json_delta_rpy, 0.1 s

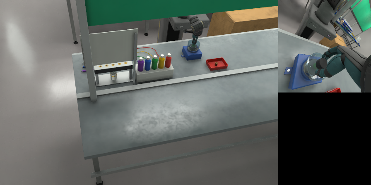R 456 -46 126, 0 0 -100, -83 56 0, 43, tips 13 12 104, 20 67 106, 6 68 106. Base. Camera 1865 -761 1249, -66 16 -74, 19 98 3

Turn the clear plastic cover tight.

{"arm": {"rotation": {"roll": 0.0, "pitch": 0.0, "yaw": -0.7}, "grip": 0.45, "thumb": {"thumb_x": 0.0, "thumb_y": 3.5, "thumb_z": 0.0}, "index": {"index_x": 0.0, "index_y": -4.1, "index_z": 0.0}, "middle": {"middle_x": 0.0, "middle_y": -3.9, "middle_z": 0.0}}}
